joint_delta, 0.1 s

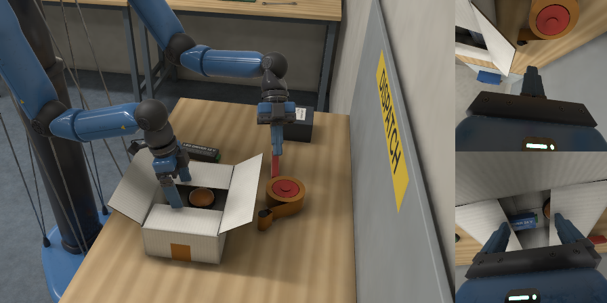R joints -10 13 98 3 -98 -14, 552 -122 108, 22 10 -97, -41 91 0, 92. L joints -3 36 66 34 -75 -53, 728 61 185, 39 -56 -73, 82 57 0, 0. Torso joints 773. Base. Camera 1090 -761 837, -43 68 -59, 85 53 0

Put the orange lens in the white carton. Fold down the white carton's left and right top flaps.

R500500498502502500500 L501504490499506496501 B500500500
